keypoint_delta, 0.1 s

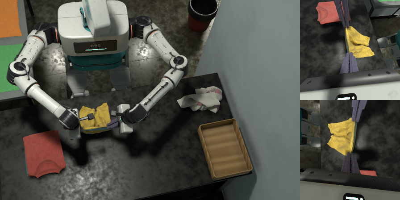R -203 1754 661, 8 98 19, 15 18 -97, 3. L -62 1753 683, -48 87 9, -15 -18 97, 3. Base. Camera 1882, 7 90 43, 100 -7 0

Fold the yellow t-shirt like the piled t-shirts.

R496472511502503485501500494 L497473511502503486501500494 B500500500
